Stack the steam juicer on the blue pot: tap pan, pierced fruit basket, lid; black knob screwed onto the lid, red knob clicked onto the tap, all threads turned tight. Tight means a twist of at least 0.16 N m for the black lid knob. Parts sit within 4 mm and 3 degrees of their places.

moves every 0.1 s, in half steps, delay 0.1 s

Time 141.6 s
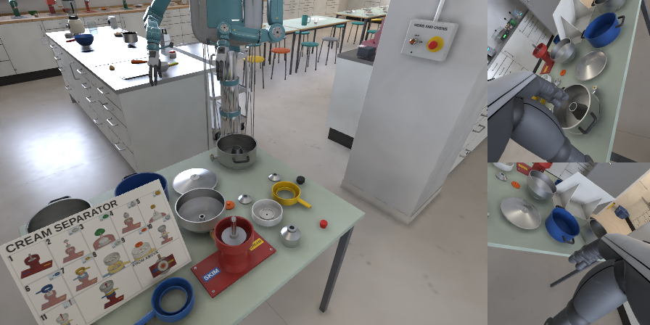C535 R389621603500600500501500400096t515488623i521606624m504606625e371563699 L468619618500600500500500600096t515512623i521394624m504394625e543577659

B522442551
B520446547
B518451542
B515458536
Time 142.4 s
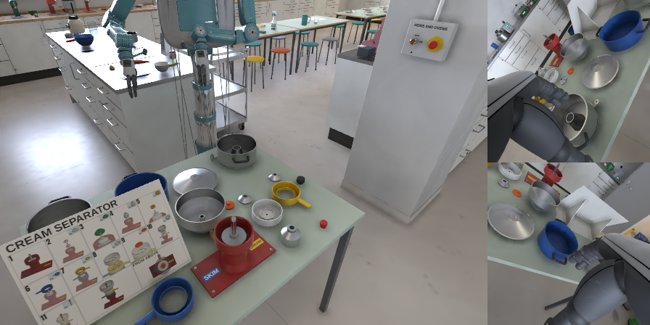C535 R373621568500600500524500403096t515488623i521606624m504606625e332563655 L447620601500600500477500597096t515512623i521394624m504394625e508577658

hold
hold
hold
hold
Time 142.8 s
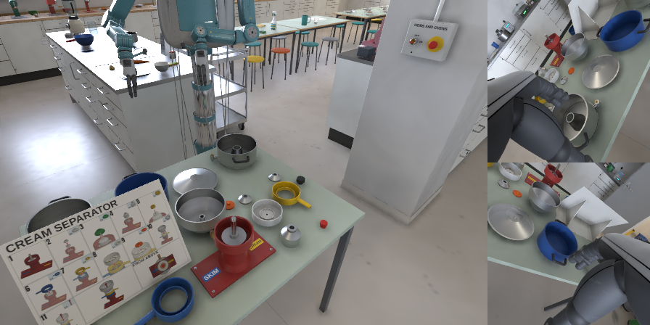C535 R374621568500600500524500403096t515488623i521606624m504606625e331563653 L448619601500600500476500597096t515512623i521394624m504394625e507577658

hold
R500502500 L500502500
R501508502e500510500 L502508501e500508500
R500518500e500520500 L500518500e500518500
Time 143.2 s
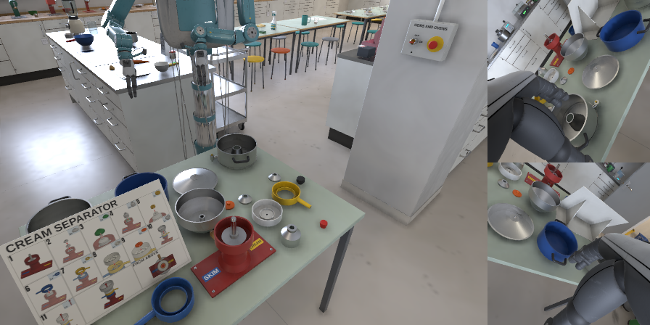C535 R373622568500600500524500403096t515488623i521606624m504606625e331563653 L447620601500600500476500597096t515512623i521394624m504394625e507577658

R500528500e500530500 L500528500e500528500
R499534498e500536500 L498534499e500536500
R500542500e502542501 L500542500e500542500
R500550500e504546501 L500550500e501544502
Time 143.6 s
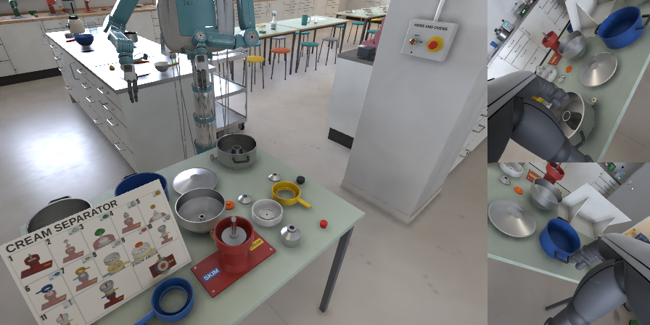C535 R373628568500600500524500403096t515488623i521606624m504606625e331568653 L447626601500600500476500597096t515512623i521394624m504394625e507582658

R500554500e504546501 L500554500e501544502
R500548500e502544501 L500548500e500544500
R500542500e501544502 L500542500e500544500
R500544500e501544502 L500544500e500544500
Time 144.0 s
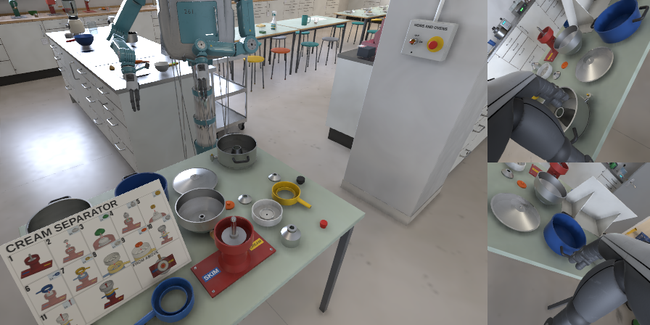C535 R373639568500600500524500403096t515488623i521606624m504606625e332578654 L447637601500600500476500597096t515512623i521394624m504394625e507591658

R500542500e500544500 L501542502e500544500
R500542500e500544500 L501542502e500544500
R500544500e500544500 L500544500e500544500
R500544500e500542500 L500544500e499544498
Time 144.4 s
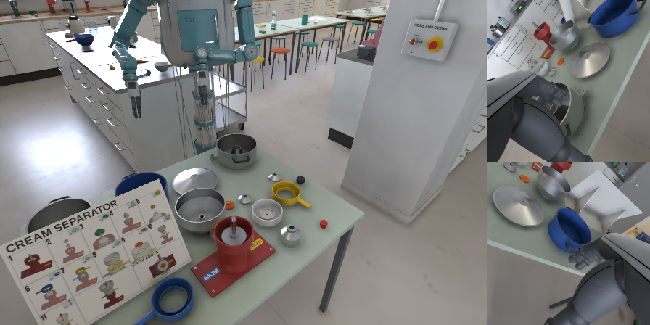C535 R373648568500600500524500403096t515488623i521606624m504606625e332587654 L447646601500600500476500597096t515512623i521394624m504394625e507601658

R500544500e500542500 L500544500e499544498
R500542500e500542500 L500542500e499544498
R500544500e502544499 L500544500e499544498
R500542500e500542500 L500542500e499544498
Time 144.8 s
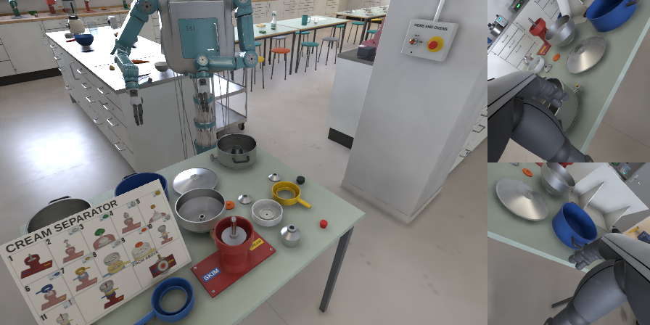C535 R373657568500600500524500403096t515488623i521606624m504606625e332596654 L447655601500600500476500597096t515512623i521394624m504394625e507610658

R500542500e500542500 L500542500e499544498
R500540500e500542500 L500540500e501544498
R500542500e502544499 L500542500e501544498
R500544500e502544499 L500544500e499544498
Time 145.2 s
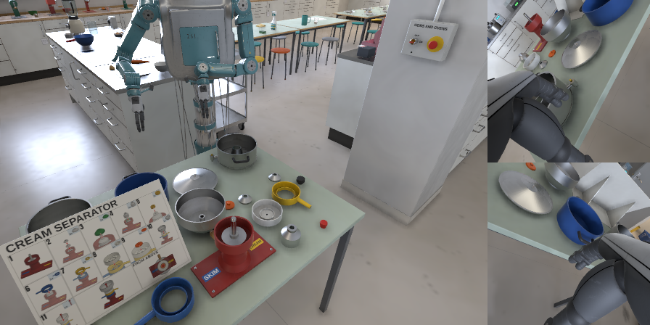C535 R373666568500600500524500403096t515488623i521606624m504606625e332605654 L447664601500600500476500597096t515512623i521394624m504394625e507619658

R500544500e502542499 L500544500e500544500
R500542500e499540498 L500542500e500544500
R500542500e499542498 L500542500e499544498
R500544500e502542499 L500544500e501544498
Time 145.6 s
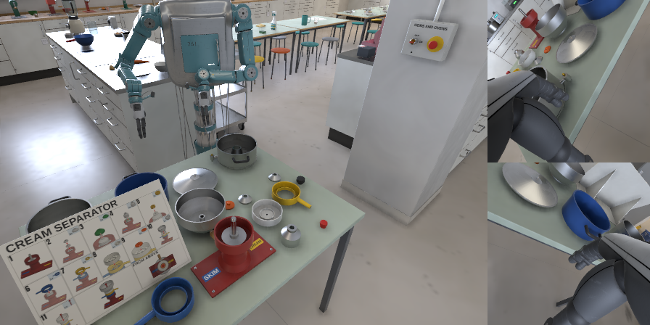C535 R373675568500600500524500403096t515488623i521606624m504606625e332614654 L447673601500600500476500597096t515512623i521394624m504394625e508629658

R500542500e502542499 L500542500e501544498
R500542500e500542500 L500542500e499544498
R500544500e500542500 L500546500502500501500e499546498
R500540500e500542500 L500546500e499546498
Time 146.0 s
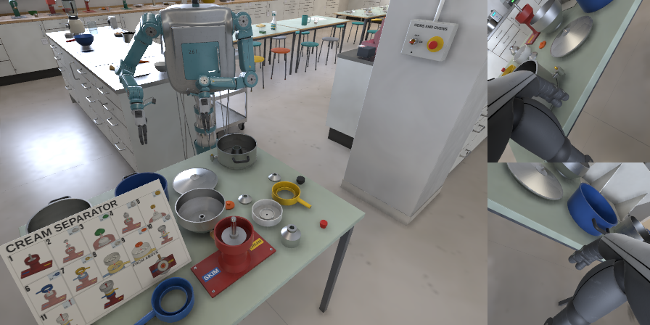C535 R373684568500600500524500403096t515488623i521606624m504606625e332623654 L447683601500600500476500597096t515512623i521394624m504394625e508638657

R500534500e498540501 L499540502502500501500e501546496
R500524500e498532499 L501530502502500499500e501538496
R500516500e498520501 L500518500e499524496
Re500508500 L500508500
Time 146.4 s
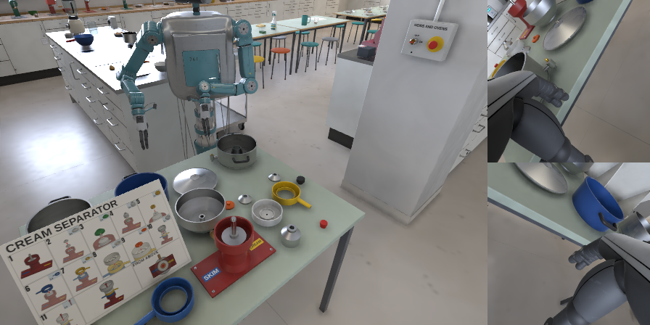C535 R373691568500600500524500403096t515488623i521606624m504606625e332631654 L447690601500600502476498597096t515512623i521394624m504394625e508647656

hold
hold
hold
R529496498496492499500t500502501i500498501m500498500 L521496494500508500500t500498501i500502501m500502500
R561490495493482498500t500507501i500493501m500492500 L547488489498516501500t500493501i500507501m500508500
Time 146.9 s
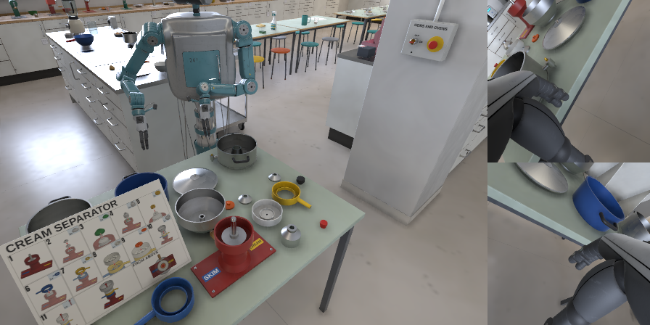C535 R373691568500600500524500403096t515488623i521606624m504606625e332632654 L447691601500600502476498597096t515512623i521394624m504394625e508648656

R590486493491474496500t500511501i500489501m500488500 L576478495496522499500t500489501i500511501m500512500
R602484492488468495500t500512501i500487500m500488500 L590472504496526499500t500488500i500513500m500512500e613466516
R606482493486466494500t500512500i500489500m500488500 L596470500496530499500t500488500i500511500m500512500e620454514
R608482492487466491500t500512500i500489500m500488500 L594472486496530499500t500488500i500511500m500512500e615444509
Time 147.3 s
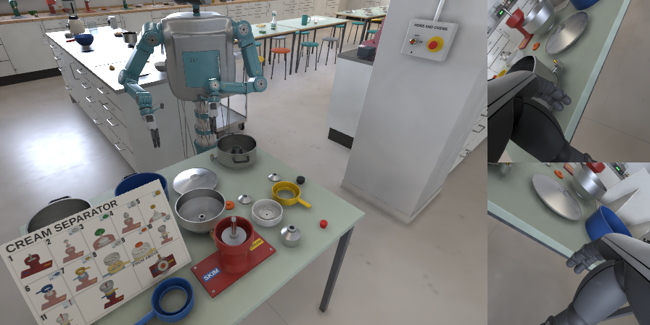C535 R390688566502600494540493409082t515498624i521594626m504595625e336636649 L461686600500600500491500600081t515502624i521406626m504405625e525644658

R608482492489468491500t500511500i500488500m500488500 L590476464494530502500t500487500i500512500m500512500e602436500
R606482493489468491500t500512500i500488500m500488500 L585478447494530502500t500487500i500512500m500512500
R606484493489466491500t500511500i500488500m500488500 L581482433496532501500t500489500i500512500m500512500
R606484491489466491500t500510500i500495500m500490500 L577482428496532501500t500490500i500505500m500510500
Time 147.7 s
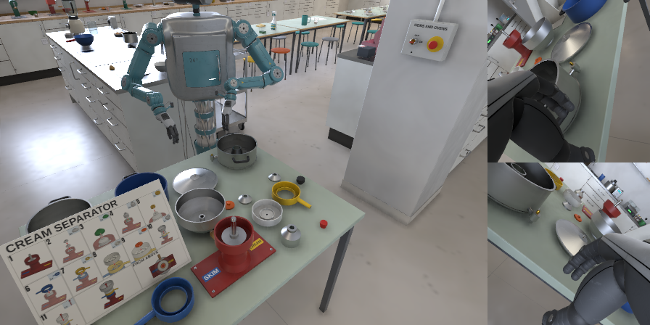C535 R413684564511598486560482422054t515511625i521580625m504581625e342640641 L480681593499600495514505599053t515487624i521420625m504419625e547631658

R606482491490468488500t500508500i500495500m500495500 L579482426494532502500t500498500i500505500m500505500
R606482491492468488500t500503500i500497500m500497500 L578482432494530502500t500498500i500503500m500503500
R606482491492466488500t500499500i500499500m500499500 L570482445494526502500t500501500i500501500m500501500
R606482491492466486500t500506499i500494499m500496499 L555486459497520503500t500491499i500506499m500504499
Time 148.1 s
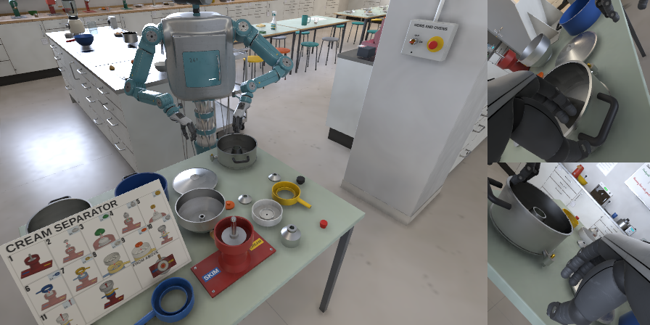C535 R436681561521596483575473440036t515522625i521573625m504572625e351643629 L496677578497600493536508593038t515480624i521427625m504428625e558617654

R606482491492468486500t500501500i500499500m500499500 L533492478499512502500t500499500i500501500m500501500
R603484490494468487500t500507499i500495499m500498499 Lt500494499i500505499m500502499
R591484491495472489500t500499500i500502500m500501500 L500500500t500502500i500498500m500499500
R573488492497478490500
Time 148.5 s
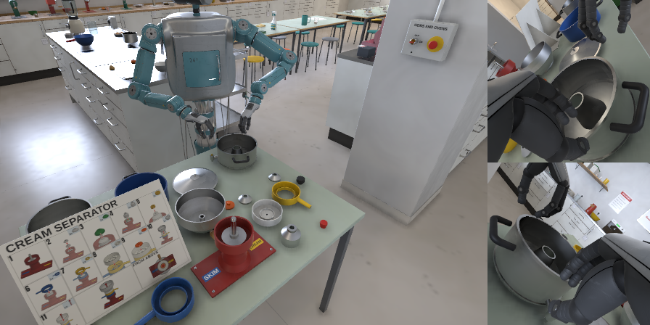C535 R459677559534593484584462461031t515524624i521569625m504570625e361641614 L504675572495599491545510589031t515476624i521431625m504430625e561611652

R541494497498486492500
hold
R500498500
hold
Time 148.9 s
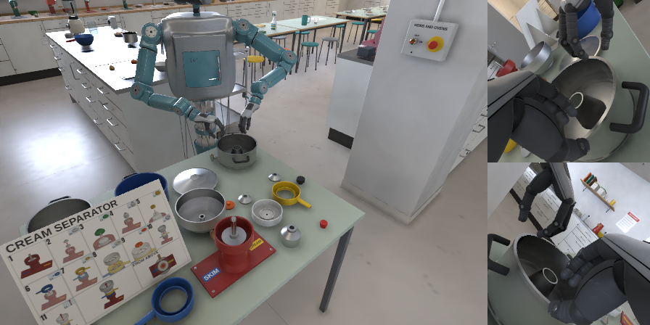C535 R469675558540591486586457472032t515523624i521571625m504570625e367639607 L504675572495599491545510589033t515477624i521429625m504430625e561611652

R500502500t500502500i500498500m500498500 L500502500t500498500i500502500m500502500
R500512500t500504500i500496500m500496500 L500512500t500496500i500504500m500504500
R499526502t500504500 L501526502
R499538502t500504500i500496500m500496500 L501538502t500497500i500504500m500504500
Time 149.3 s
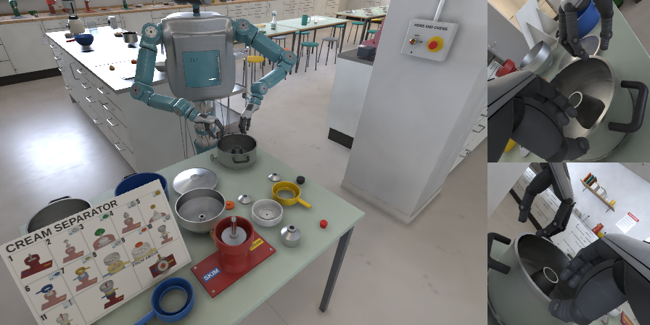C535 R469677558540590486586457471028t515526624i521569625m504568625e367639607 L504677572495600491545510589028t515475624i521431625m504432625e561611652

R500548500t500503500i500496500m500496500 L500546500t500497500i500504500m500504500e488516495
R500550500t500503500m500496500 L500550500m500504500e486518496
R500550500t500503500i500496500m500496500 L500550500t500497500i500504500m500504500e486520496
R500542500t500503500i500496500m500496500 L498542501t500497500i500504500m500504500
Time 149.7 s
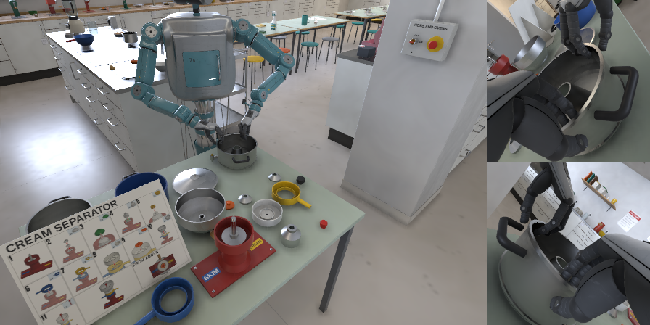C535 R469686558540590486586457471020t515529624i521564625m504563625e368639607 L504686572495600491545510589021t516472624i521436625m504437625e559615652

R500532500t500503500m500496500 L500532500t500497500m500504500
R500516500t500504500i500496500m500496500 L500518500t499497500i500504500m500504500
R499506498i500496500m500496500 L500506500t499497500i500504500m500504500
Rt500504500i500496500m500496500 Lt500497500i500504500m500504500
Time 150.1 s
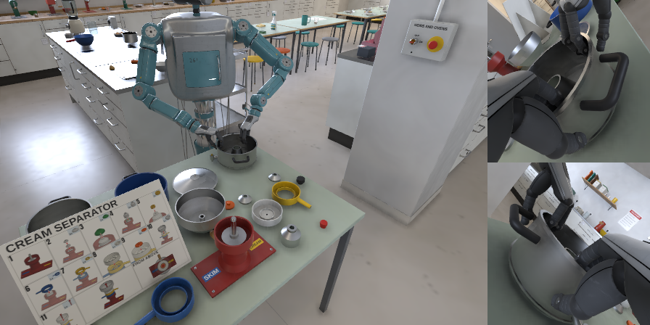C535 R469692558540590486586457471011t516533624i521560625m504559625e370639606 L503692573495600491545510589013t515469624i521440625m504441625e557618651

R500500500t500504500i500496500m500496500 Lt500497500i500504500m500504500
Ri500496500m500495500 Lt500496500i500504500m500504500
Rt499504500i500496500m500501500 Li500504500m500504500
Rt499504500i500501500 Lt500496500i500505500m500499500
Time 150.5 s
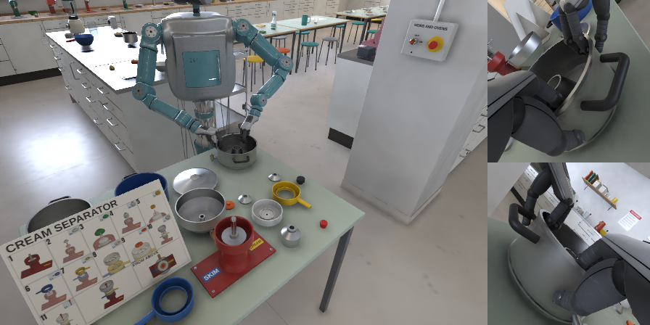C535 R469692558540590486586457471003t516537624i521556626m504555626e370639606 L503692572495599491545510589004t515464624i521445625m504446625e557618651

Rt500507498i500495498m500497499 Lt500496500
Rt503522490i499484493m500490496 Li500499500
Rt505535480i498474487m501485493 Lt500496500
R500500500500500500500t506538476i498474485m501485491 Lt500494498i499506498m500502499
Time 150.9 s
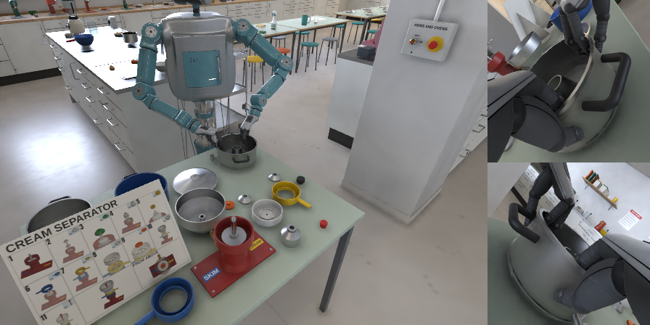C535 R469692558540591486586458471000t516540624i522554625m504554625e370639606 L503692572495599491545510589001t515461624i521446626m504444625e557618651

Ri497474486m501485492 Lt502479491i498519492m500508496
Rt505537478 Lt505466480i498528486m501513493
Rt505536478 Lt506462476i496529483m501513493
Ri498475486 Li493528484
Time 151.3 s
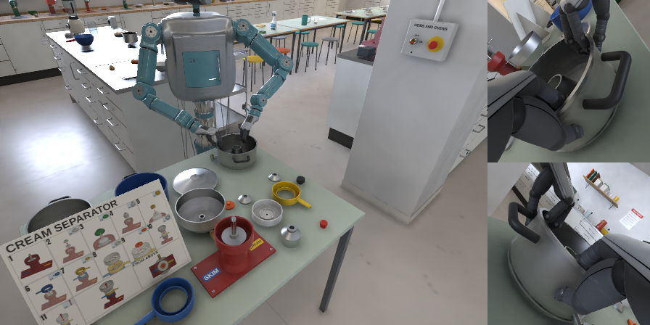C535 R469692558539591487586459471000t515541623i521553624m502554625e370639606 L504692572495600491545510589000t516458623i524448625m505447624e557618651

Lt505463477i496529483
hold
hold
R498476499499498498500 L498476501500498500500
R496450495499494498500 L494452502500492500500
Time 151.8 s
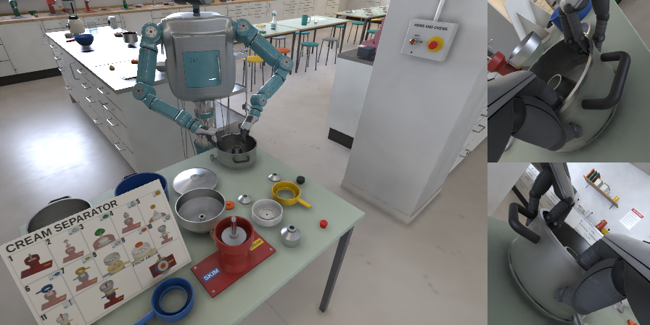C535 R469692558539591487586459471000t515541623i521553624m502554625e370639606 L504692572495599491545510589000t516458623i521448626m507447624e557618651

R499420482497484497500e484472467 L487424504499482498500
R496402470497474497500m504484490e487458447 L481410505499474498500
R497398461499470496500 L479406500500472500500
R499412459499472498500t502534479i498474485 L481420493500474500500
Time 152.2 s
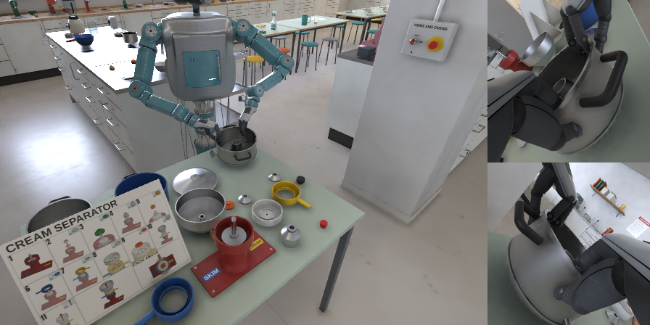C535 R468676554540591493590459483000t518542622i521553625m502554625e367631597 L500675573497599490532510594000t516457623i521447626m507446625e558617653

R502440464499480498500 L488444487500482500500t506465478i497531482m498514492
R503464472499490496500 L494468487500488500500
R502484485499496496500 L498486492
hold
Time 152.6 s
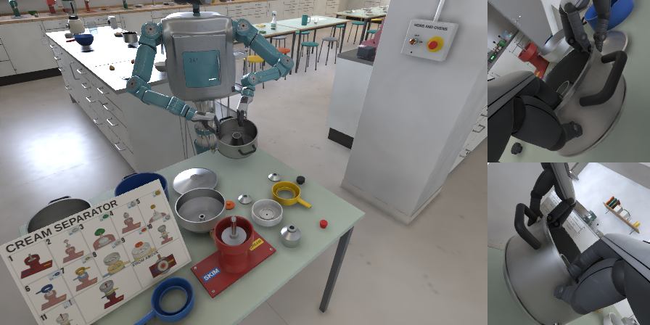C535 R468666548541591498591459494000t518543622i521553625m502554625e370627591 L498666571498600491520509598000t516457623i521447626m509446625e557617650

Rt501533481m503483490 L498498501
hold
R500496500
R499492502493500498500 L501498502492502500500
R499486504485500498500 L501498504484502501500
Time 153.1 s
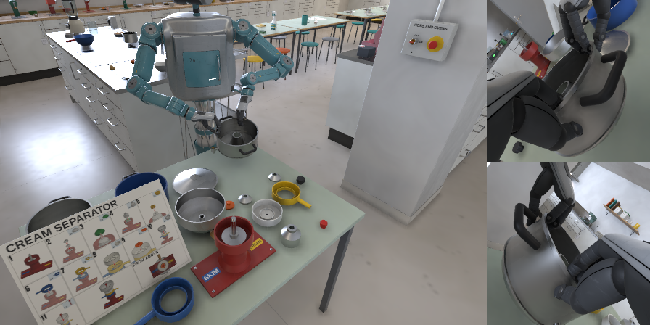C535 R468665547541591498591459495000t518543622i521553625m504553625e370627591 L498665570498600491519509598000t517457623i521447626m509446625e557617650

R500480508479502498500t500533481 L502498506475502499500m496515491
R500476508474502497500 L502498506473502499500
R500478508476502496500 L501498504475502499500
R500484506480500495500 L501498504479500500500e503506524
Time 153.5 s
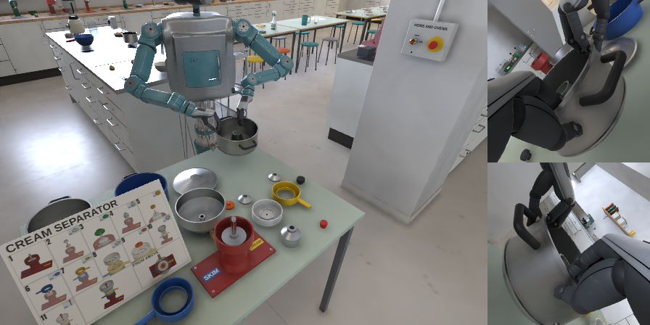C535 R468662548541590485591458500000t518543622i521553625m504553625e367627592 L498665570498597477520523595000t516457623i521447626m507446625e557619656

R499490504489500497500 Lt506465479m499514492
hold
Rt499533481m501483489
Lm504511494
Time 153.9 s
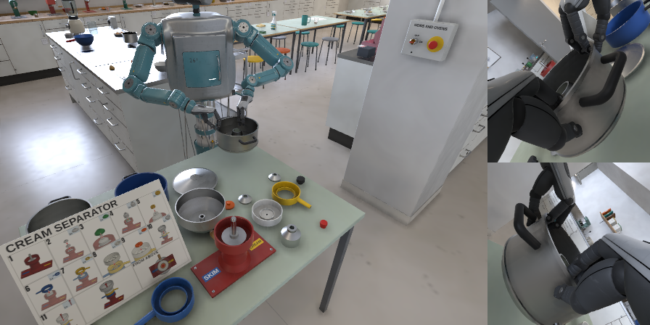C535 R468660549542588476591458503000t518543622i521553625m504553625e365627593 L498665571498595468521531593000t516457623i521448626m501447625e558620658

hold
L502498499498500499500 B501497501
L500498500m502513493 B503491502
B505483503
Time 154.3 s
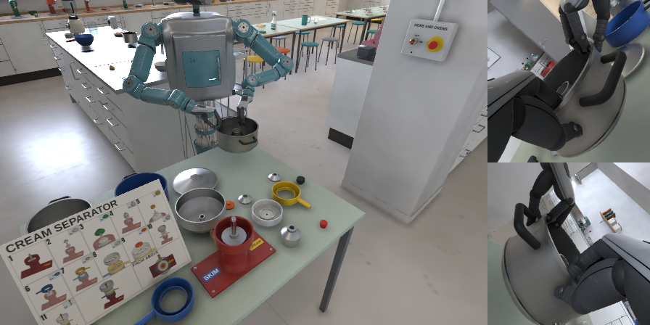C535 R468660549541588477591458503000t518543622i521553625m506553625e364627592 L498665570498595468521532593000t516457623i521447626m504446625e558620658

Rt498533481m499484490 B507476505
B509470507
B511464508
B513458509
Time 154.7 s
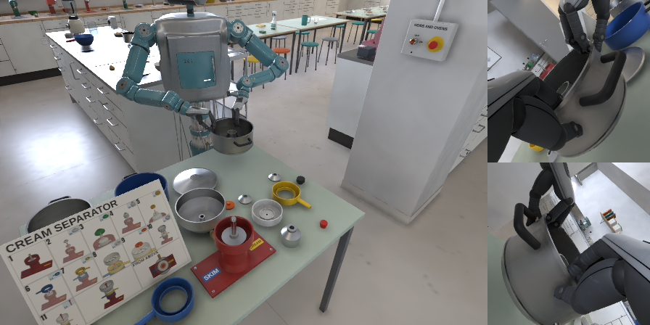C535 R460660543542588477591458505000t518543622i521553625m506553625e354627584 L490665565499595468519532593000t517457623i521447626m505447625e545620654

Lt505465479m500513492 B515452511
B517448512
B518444513
Lm496515491 B519440513
